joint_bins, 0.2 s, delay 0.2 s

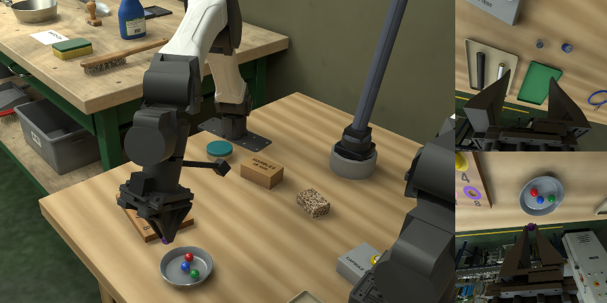R joints 28 35 70 54 98 23, 482 -86 76, 38 5 -92, -6 100 3, 15. L joints 0 26 75 80 89 1, 397 294 111, -2 -2 -100, -1 100 -2, 75. Camera 855 367 599, -64 -55 -53, -66 76 0

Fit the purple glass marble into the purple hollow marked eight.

116 115 150 128 119 105 43 128 128 128 128 128 128 255
